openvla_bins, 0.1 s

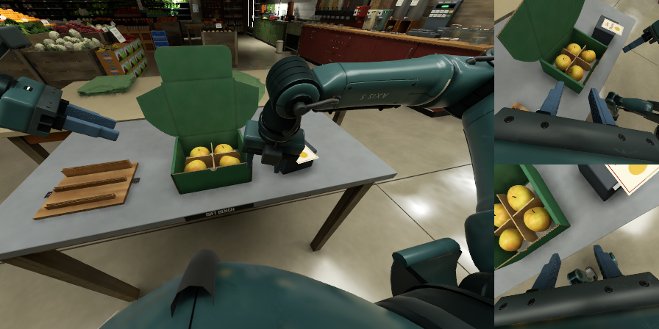R 40 2 403, -10 50 86, 99 16 2, 58. L -284 -74 339, 59 21 78, 58 56 -59, 44. Base. Head -13 43. Camera 416, 0 -73 -68

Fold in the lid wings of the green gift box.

130 124 131 132 118 121 129 120 115 137 125 130 135 102 128 128 128 128 128
